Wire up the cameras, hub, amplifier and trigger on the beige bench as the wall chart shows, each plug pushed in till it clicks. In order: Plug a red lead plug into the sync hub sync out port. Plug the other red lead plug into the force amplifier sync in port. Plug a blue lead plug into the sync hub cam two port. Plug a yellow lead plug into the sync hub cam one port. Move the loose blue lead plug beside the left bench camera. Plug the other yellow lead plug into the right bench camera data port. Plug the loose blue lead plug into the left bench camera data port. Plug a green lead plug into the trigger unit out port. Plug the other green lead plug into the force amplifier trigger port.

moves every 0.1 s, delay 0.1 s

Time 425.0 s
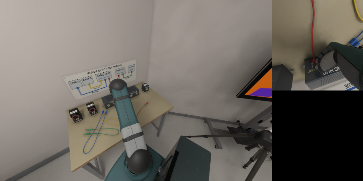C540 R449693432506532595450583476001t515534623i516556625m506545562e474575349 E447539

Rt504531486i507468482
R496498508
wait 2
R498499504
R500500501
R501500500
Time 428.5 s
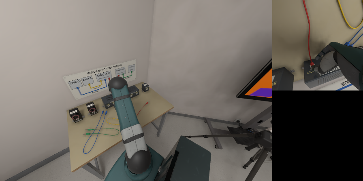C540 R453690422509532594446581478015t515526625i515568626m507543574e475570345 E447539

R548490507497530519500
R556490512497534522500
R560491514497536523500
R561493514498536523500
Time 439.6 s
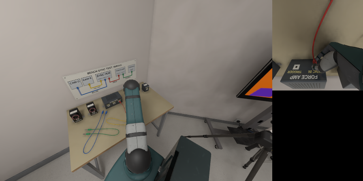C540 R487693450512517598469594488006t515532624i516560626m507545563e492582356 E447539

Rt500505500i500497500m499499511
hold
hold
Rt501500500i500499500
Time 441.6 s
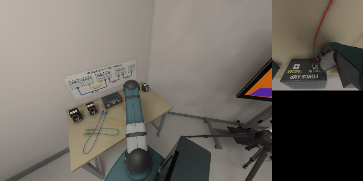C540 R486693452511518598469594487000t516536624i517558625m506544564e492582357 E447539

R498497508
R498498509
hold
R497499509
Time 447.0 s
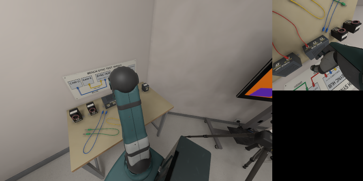C540 R458644413524541588425565490015t515526625i516568625m507544574e489541312 E447539

R456470460489512519500
R454482457487513520500
R453495456486514520500
R453509456485513519500
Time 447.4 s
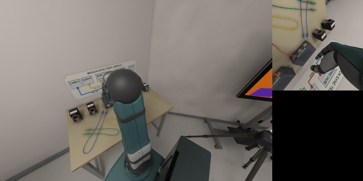C540 R444632399525558578411545495015t515526625i516568625m507544574e492537298 E447539

R454521457485513517500
R456530459486512516500
R458535461486512515500
R459537461486512514500
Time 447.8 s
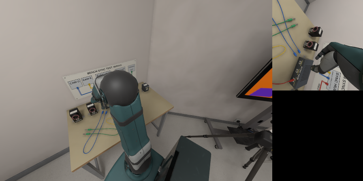C540 R424640379520580557402519507015t515526625i516568625m507544574e488537297 E447539

R461536464486511512500
R465533467487510510500
R472526473489508508500
R479519479492506506500
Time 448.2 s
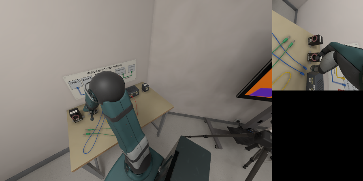C540 R410655364513592537402505521015t515526625i516568625m507544574e478540302 E447539

R487511486496503504500
R493505493
R497501497499501501500
R499500499
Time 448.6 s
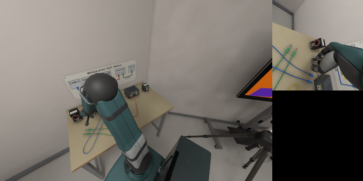C540 R404660358509595530403501526015t515526625i516568625m507544574e474542303 E447539

R500500500500500500500
R500500500 B500500498
B500500494
B500500487
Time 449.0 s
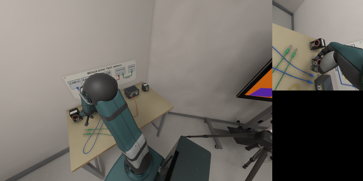C540 R404660358509595529404501526015t515526625i516568625m507544574e473542303 E447539

B500500480
B500500472
B500500466
B500500459
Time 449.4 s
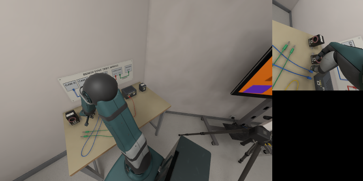C540 R404660358509595529404501526015t515526625i516568625m507544574e473542303 E447539

R501500501 B500500453
B500500447
B500500442
B500500437
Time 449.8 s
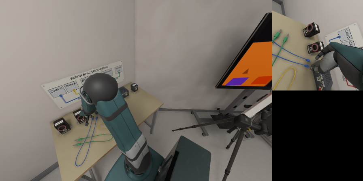C540 R404660358509595529404501527015t515526625i516568625m507544574e473542303 E447539

B500500432
B500500428
B500500423
B500500420
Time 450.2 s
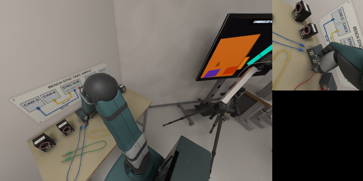C540 R404660358509595529404501527015t515526625i516568625m507544574e474542304 E447539

R501500501 B500500418
B500500415
B500500413
B500500412
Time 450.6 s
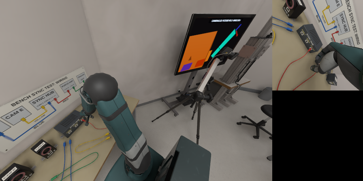C540 R404660358509595529404501527015t515526625i516568625m507544574e474542303 E447539

B500500412
B500500412
B500500412
B500500413
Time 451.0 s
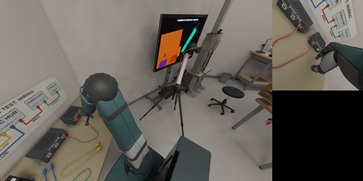C540 R404660358509595529404501527015t515526625i516568625m507544574e474542303 E447539

B500500415
B500500417
B500500420
B500500423
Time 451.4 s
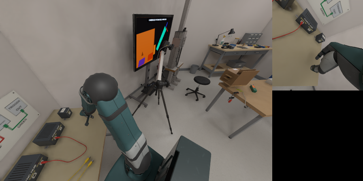C540 R404660358509595529404501527015t515526625i516568625m507544574e474542303 E447539

R500500500 B500500427
B500500431
B500500436
B500500441
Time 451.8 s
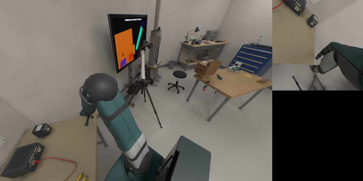C540 R404660358509595529404501527015t515526625i516568625m507544574e473542303 E447539

B500500447
R500500500 B500500453
B500500459
B500500465
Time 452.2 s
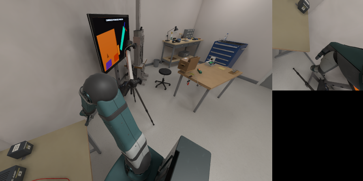C540 R404660358509595529404501527015t515526625i516568625m507544574e474542304 E447539

R500499500 B500500472
B500500479
R500500499 B500500487
B500500494
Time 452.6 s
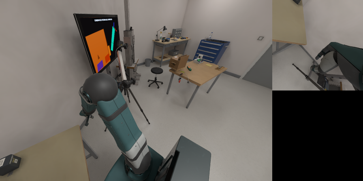C540 R404660358509595529404501526015t515526625i516568625m507544574e474542303 E447539

B497500498
R500500500 B488500500
B477500501
B466500501
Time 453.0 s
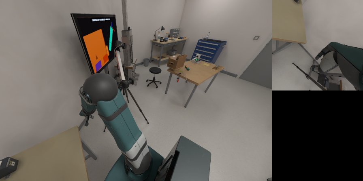C540 R404661358510595529404502526015t515526625i516568625m507544574e474542302 E447539

B457500501
B449500501
B442500501
B436500500
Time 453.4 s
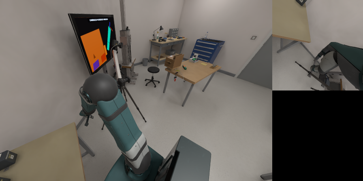C540 R404660358509595529404501526015t515526625i516568625m507544574e476542301 E447539

B431500500
B429500501
B429500501
B431500501
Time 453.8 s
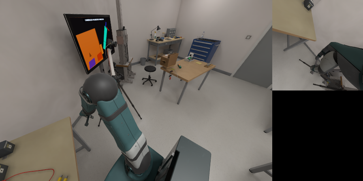C540 R404660358509595529404501526015t515526625i516568625m507544574e473542303 E447539

B434500501
B439500501
B446500500
B454500500
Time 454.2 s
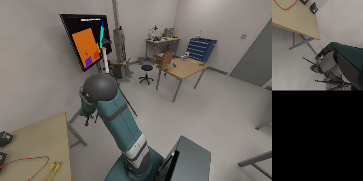C540 R404660358509595529404501526015t515526625i516568625m507544574e473542303 E447539

B463500500
B474500500
B485500500
B495500502
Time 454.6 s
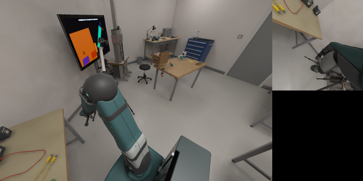C540 R404660358509595529404501526015t515526625i516568625m507544574e474542303 E447539

B499500508
B501500517
B500500528
R499499499 B500500539
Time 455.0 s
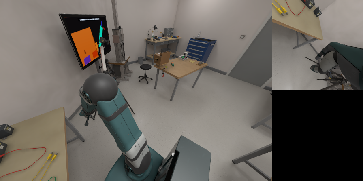C540 R404660358509595529404501526015t515526625i516568625m507544574e473542303 E447539

B500500549
B500500557
B500500564
B500500571
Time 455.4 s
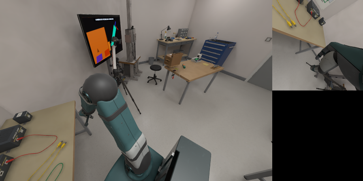C540 R403660358509595529404501526015t515526625i516568625m507544574e473542303 E447539

R500500499 B500500577
B500500580
B500500583
B500500584
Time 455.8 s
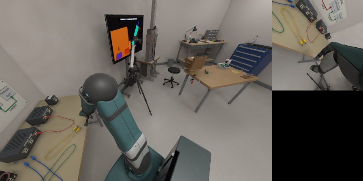C540 R403660357509595529404501526015t515526625i516568625m507544574e473542303 E447539

B500500584
B500500582
B500500578
B500500574
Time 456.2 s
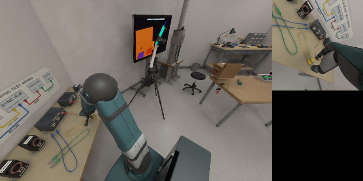C540 R403660358509595529404501526015t515526625i516568625m507544574e473542303 E447539

B500500568
B500500561
B500500553
R500500500 B500500545
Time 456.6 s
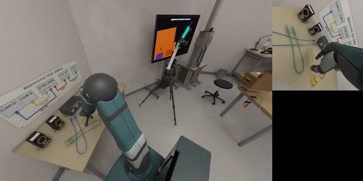C540 R404660358509595529404501526015t515526625i516568625m507544574e473542302 E447539

B500500535
R500500501 B500500524
B500500513
R501500501
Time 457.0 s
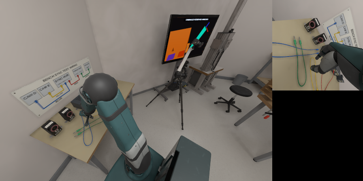C540 R404660358509595529404501526015t515526625i516568625m507544574e473542303 E447539

hold
R500500500
hold
hold
E501500
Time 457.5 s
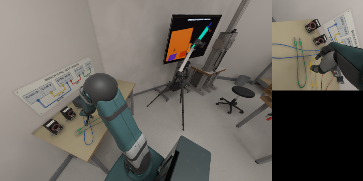C540 R404660358509595529404501526015t515526625i516568625m507544574e473542303 E447539

E516499
E544496
E577494
E601491
E607491
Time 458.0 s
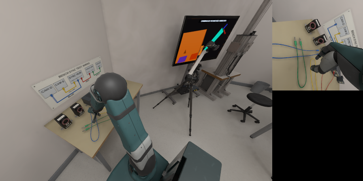C539 R423660370513595528408501539015t515526625i516568625m507544574e484543306 E455539

E591492
E560495
hold
hold
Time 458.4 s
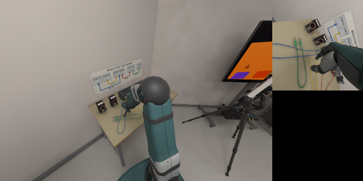C537 R479661388522595521429501570015t515526625i516568625m507544574e513543306 E476537

hold
hold
hold
hold
R498503509501499499500
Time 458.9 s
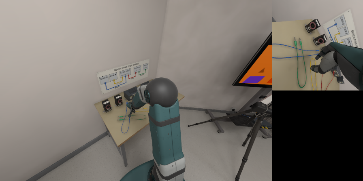C537 R491661389524595519434501575015t515526625i516568625m507544574e519543305 E480537

R496506521502498498500
R494510535504496497500
R492513544505495496500
R490516551506494496500
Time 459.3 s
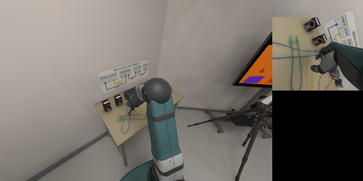C537 R489664400526594524431501572015t515526625i516568625m507544574e517547311 E480537

R489520556507494495500
R489524558507493495500
R489527558507493495500
R489530556508494495500
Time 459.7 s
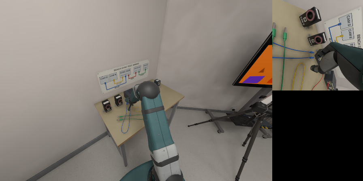C537 R484673423530589534425500566015t515526625i516568625m507544574e512560328 E480537

R489532553508494495500
R491530547507494495500
R492526540506495496500
R494520530504497497500
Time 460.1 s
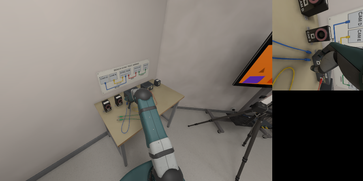C537 R480685445533583544419500559015t515526625i516568625m507544574e508579342 E480537

R495513521503498498500
R497506511
hold
hold
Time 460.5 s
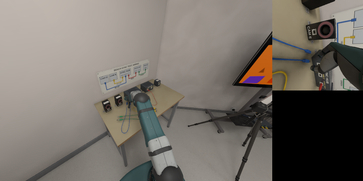C537 R479690452534581547418501557015t515526625i516568625m507544574e507590347 E480537

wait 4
R499500500
hold
hold
hold
R501503500506499501500t500498500i499502500
R501507499512499502500
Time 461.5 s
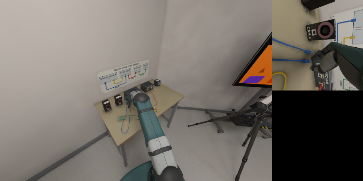C537 R478690452533581548418500557015t515526625i516568625m507544574e507591347 E480537

R501513498517499503500i500502500
R501515499520499504500
R501517499518499503500
R501516499513499502500
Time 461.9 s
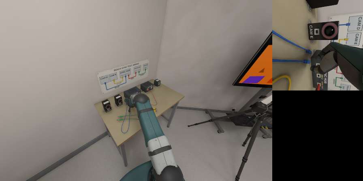C537 R478694453529570565417484554017t515524625i515570625m507544574e506594348 E480537

R500515499507500501500
R500514500503500501500t500507500i499495500
R500509500
Ri500495500
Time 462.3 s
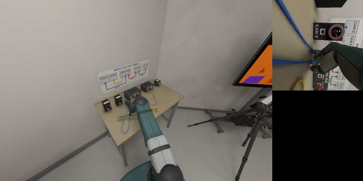C537 R478700453527562573418476551016t515525625i515569626m507544574e506601350 E480537

Rt501505500i501494500
Rt501505500i501494500
Rt500505500i500494500
Rt500501500i500496500
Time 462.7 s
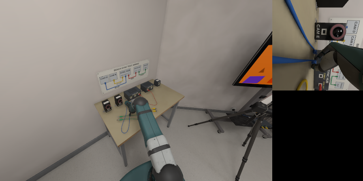C537 R478701453527562573418476551006t515532625i516562626m507544574e506602350 E480537

Rt500504498i500496498m500500499
Rt501508497i501492497m500500497
Rt501509497
Ri501493498m500500497
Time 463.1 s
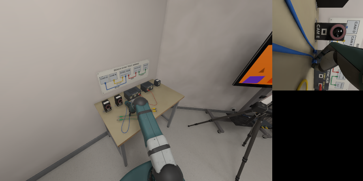C537 R478701453527562573418476551002t515534624i516559625m507544573e506602350 E480537

Ri501492498m500500497
Rt500508498m500500497
Rm500500497
Rm500500497
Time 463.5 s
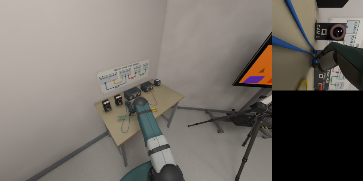C537 R478701453527562573418476551001t515535624i516559625m507544570e506602350 E480537

R500498500m500500497
R500490500500500499500
R501482500500499497500m500500497
R505479500502496489500
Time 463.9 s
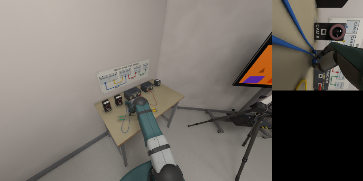C537 R478699453527562573417476551001t515535624i516559625m507544566e506600350 E480537

R510482501503493480500
R514487501503490473500t500507498m500501498
R515490501503489470500
R516494501503488469500
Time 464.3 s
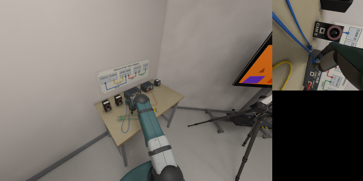C537 R482691453535551578410496542001t515535624i516559625m507544564e507594348 E480537

R516495503503487470500
R516497504503487470500
R516498504503487470500
R515499505502486470500
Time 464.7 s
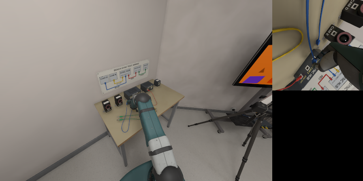C537 R488689454538531587410535526002t515535624i516559625m507545563e509591348 E480537

R514501507502485470500
R513503509502485470500
R513505510501485471500
R512505511501484471500
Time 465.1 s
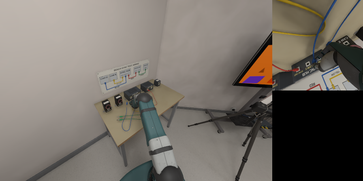C537 R493688457527513595429570511002t515535624i516559625m507545563e511592349 E480537

R511505512501484472500
R510505511501485474500
R510504510500486477500
R508503508500489483500
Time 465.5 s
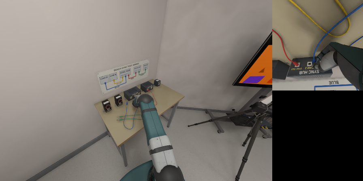C537 R497690462508503600461592500002t515535624i516559625m507545563e513596351 E480537

R505502506500493488500
R503501503500496494500
hold
hold
